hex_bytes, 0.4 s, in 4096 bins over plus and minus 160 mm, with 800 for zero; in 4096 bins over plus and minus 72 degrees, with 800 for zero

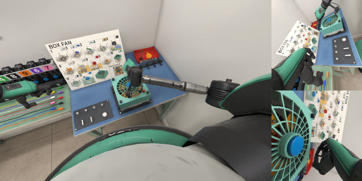R -6 501 452, 42 65 63, -83 0 56, 3, tips 18 34 106, 18 58 108, 6 45 63, -10 42 56, -22 41 51. L -434 447 212, 1 100 0, -63 0 -78, 32, tips 15 -15 108, 15 -80 110, 7 -43 74, -10 -40 66, -22 -39 59. Base. Head -15 59. Camera 1433, 0 86 51, 100 0 0

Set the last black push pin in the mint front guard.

8379C674F7B59407B0FFF7FD8067F380C7F67FD8008008007F480A804800800800800800800800800800A9B800800800800800800800800800800800800800800800800800800800800
